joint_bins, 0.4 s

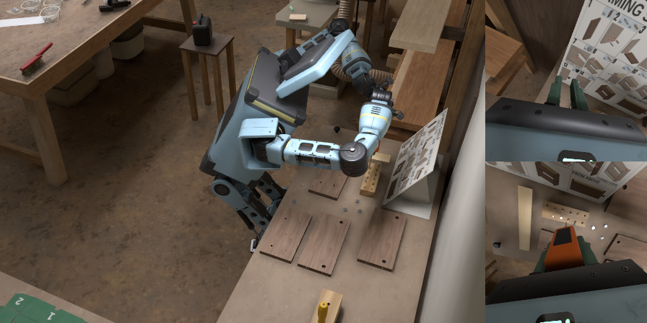R joints 125 21 -81 97 98 -100 -117, 479 -53 1024, 0 0 -100, 26 -97 0, 42. L joints 144 43 -120 122 53 -65 -88, 572 190 992, 71 1 -70, 1 -100 0, 18. Torso joints 396. Base. Camera 274 -1604 2312, -16 72 -68, 98 17 -5

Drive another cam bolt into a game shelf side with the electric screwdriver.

126 132 127 117 125 127 112 74 125 127 127 128 126 129 129 41 131 128 128 128
